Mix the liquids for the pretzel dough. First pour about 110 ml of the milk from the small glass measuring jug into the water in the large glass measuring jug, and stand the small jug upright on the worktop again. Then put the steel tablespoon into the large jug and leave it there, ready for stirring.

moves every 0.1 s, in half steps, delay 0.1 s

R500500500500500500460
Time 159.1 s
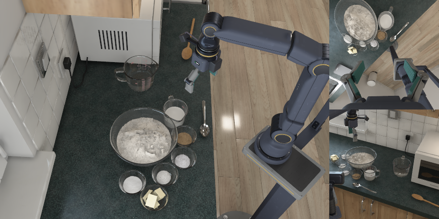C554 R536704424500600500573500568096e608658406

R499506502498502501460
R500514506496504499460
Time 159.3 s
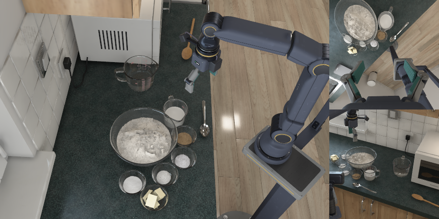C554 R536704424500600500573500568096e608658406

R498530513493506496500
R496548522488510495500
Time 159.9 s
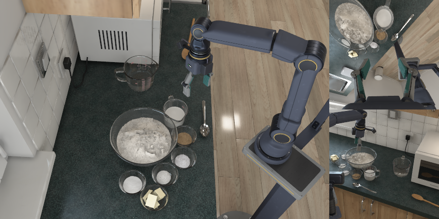C554 R535720431504599486581505559073e601659409

R492586538479518492500
R491586538479518492500
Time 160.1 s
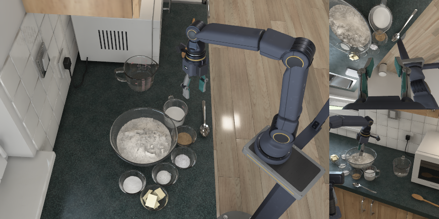C554 R534732437507597475586507550050e595660413

R491586538479520492500
R491586540479520494500
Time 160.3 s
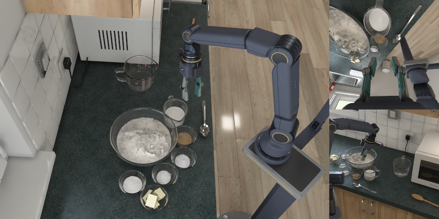C554 R533742441508594467590508543040e587662417

R492580536481518493500
R493568531484516494500
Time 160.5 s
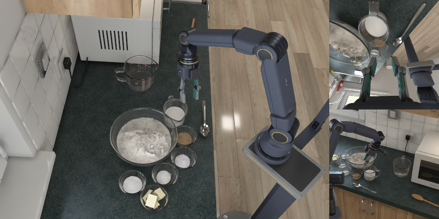C554 R532749444508591460592508537040e580666424

R495550525489512497500
R498532515493506498500
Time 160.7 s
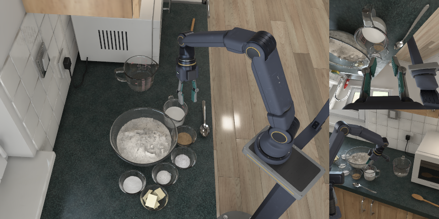C554 R531758448507588452595508530040e574670429

R500516506496504499500
hold
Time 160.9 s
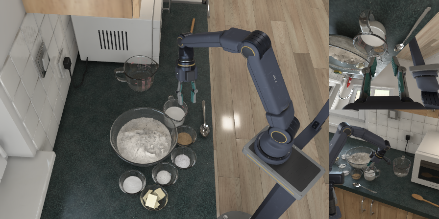C554 R531761450507587451596508528040e572672432

R500500500
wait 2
R500508500
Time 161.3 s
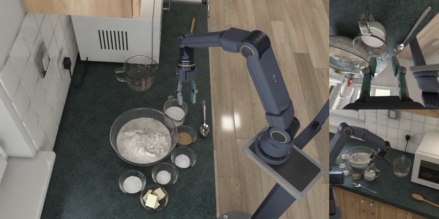C554 R531761450506586450596509527040e572673433

R500518500500498500482
R500534500
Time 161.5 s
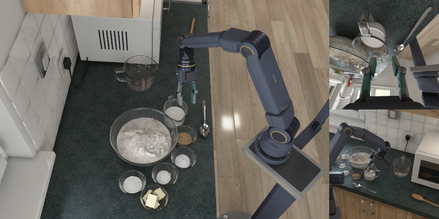C554 R531762450506586450596509527040e572673433

R500548500
R500550500
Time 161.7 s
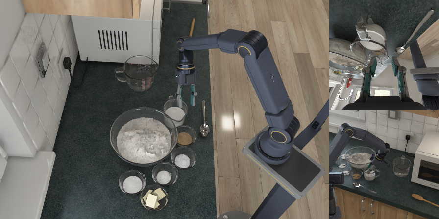C554 R531765450507586450596509528040e570674434

R500540500
R500528500
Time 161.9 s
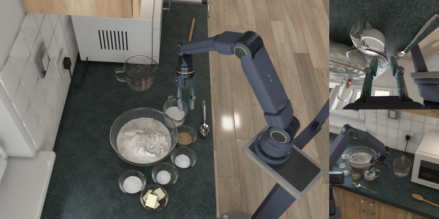C554 R531772450507586450596509528030e568676436

R500520500
R500510500
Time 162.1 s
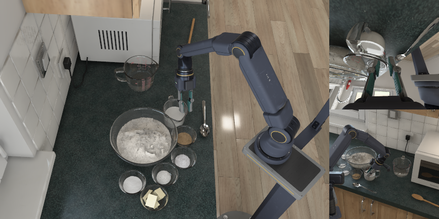C554 R531775450507586450596509528022e567678437

hold
R500500500502500499478
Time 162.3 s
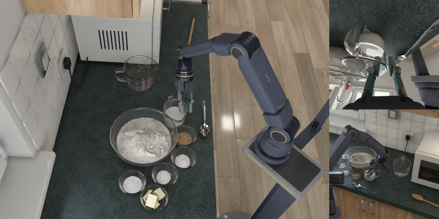C554 R531776450507586450596509528022e566678437

hold
hold
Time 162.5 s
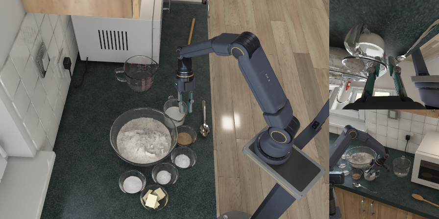C554 R531776450507586450596508528022e566678437

hold
hold
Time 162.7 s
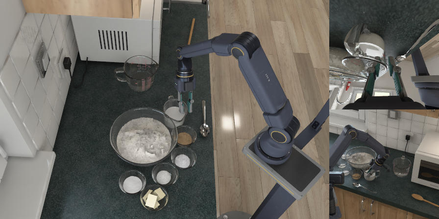C554 R531776450507587450596508528022e566678437

hold
hold
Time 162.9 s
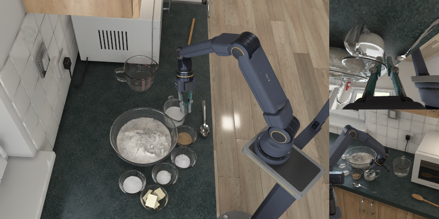C554 R531776450507587450596508528010e566678437

hold
hold
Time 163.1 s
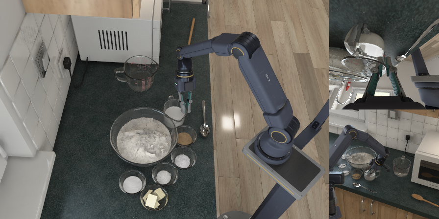C554 R531776450507587450596508528008e566678437

hold
hold
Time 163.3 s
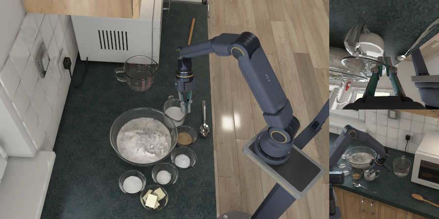C554 R531776450507587451596508528008e566678437

hold
hold
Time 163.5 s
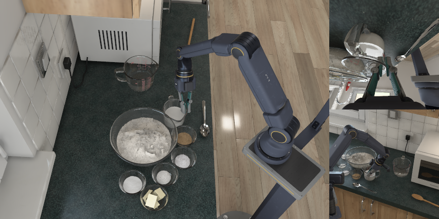C554 R531776450508587451596508528008e566678437

hold
R501490502
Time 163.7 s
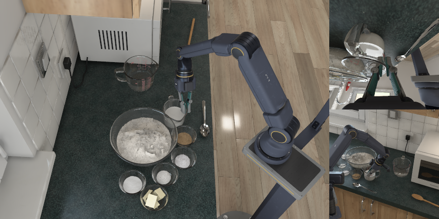C554 R531776450508587451596508528008e566678437

R503476503
R509456510
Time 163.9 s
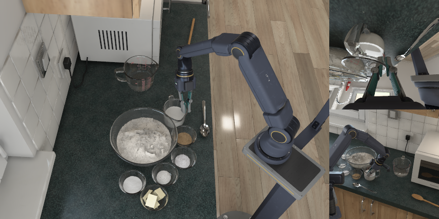C554 R531775450508587451596507528008e566678437

R514438519501502502500
R509432529502512501500
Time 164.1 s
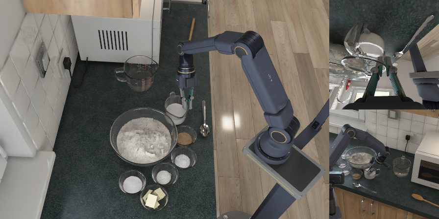C554 R532771451508587451596507528008e568676436

R501436533506524498500
R493444533510532497500
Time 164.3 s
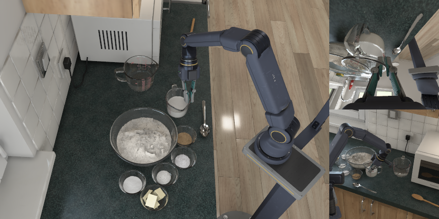C554 R533762455505588452597507522008e572673434

R487450533510532497500
R484454532510532497500
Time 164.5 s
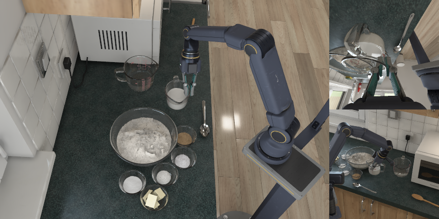C554 R532756458500589455599504510008e574671433

R482458532512534497500
R480464531512534497500
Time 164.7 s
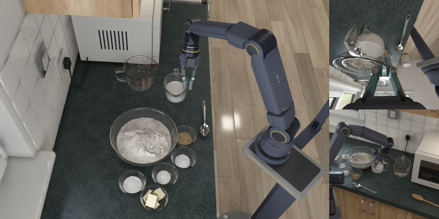C554 R531752462497591459600502497008e575670432

R480468531510532499500
R481472533510532499500
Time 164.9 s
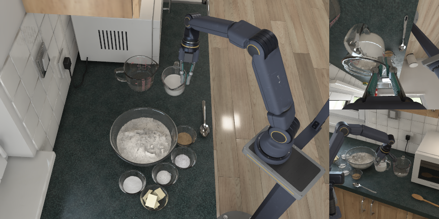C554 R528748465494593464599501484008e576670431

R479478533512532497500
R477484534512532497500
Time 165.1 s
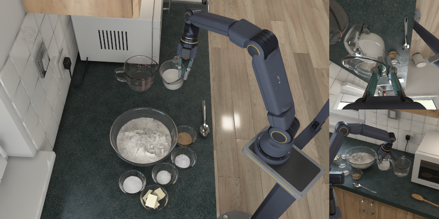C554 R526745469490594468596500472008e576670431

R477486534512534499500
R475488537512534499500
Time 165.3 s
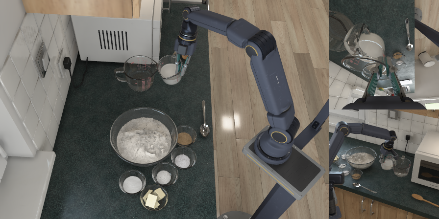C554 R524744472489595472593500463008e575670431

R473490537512532497500
R475494537512532497500
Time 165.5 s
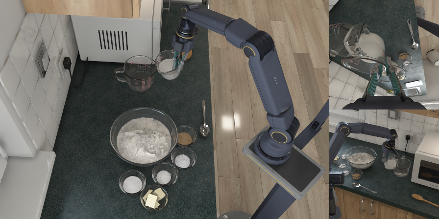C554 R521743477487597479586500448008e573671431

R473496537512532499500
R472500540514532498500
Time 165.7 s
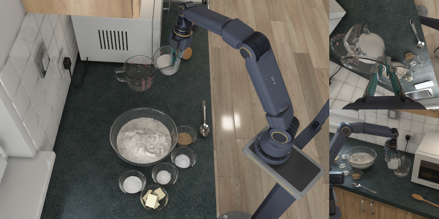C554 R518743481487598485579501438008e571672431

R472502540514532498500
R474502539512532497500
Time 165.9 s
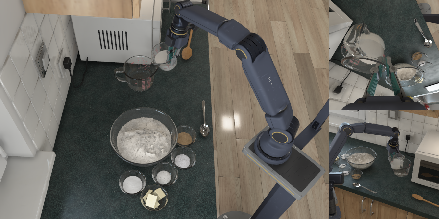C554 R516743484487599490572503431008e569674432

R475502537510530497500
R481502528508520500500e477518499
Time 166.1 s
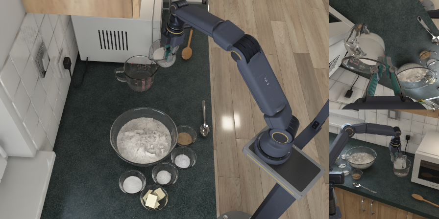C554 R512744489488599496561505421008e565677433

R489500518506512500500e484510496
R494498508
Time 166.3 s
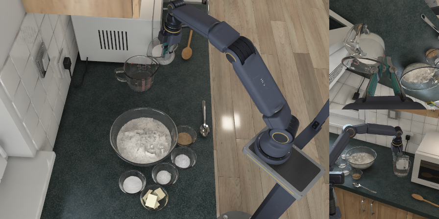C554 R510744492488599499556506417008e562679433

R499496502504502501500
hold
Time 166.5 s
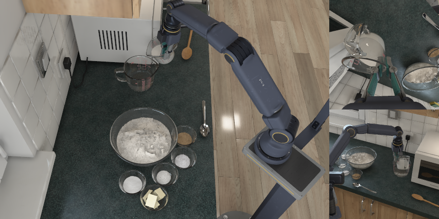C554 R510744493488599500554507416008e561680433

hold
hold
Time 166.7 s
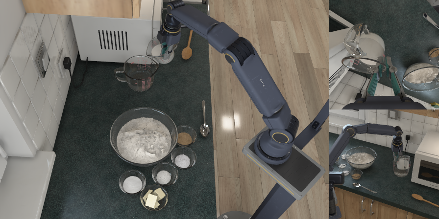C554 R510744493488599501554507416008e562679433

hold
hold
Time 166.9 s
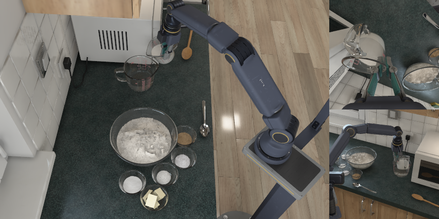C554 R510744493488599501554507416008e562679433

hold
hold
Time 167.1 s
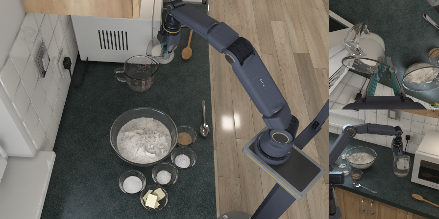C554 R510744492488599501554507416008e562679433

hold
hold
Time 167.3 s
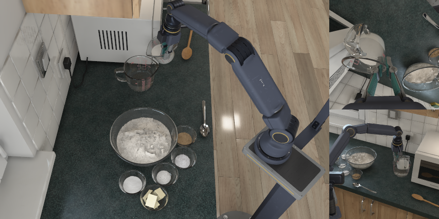C554 R510744492488599501554507416008e562679433

hold
hold
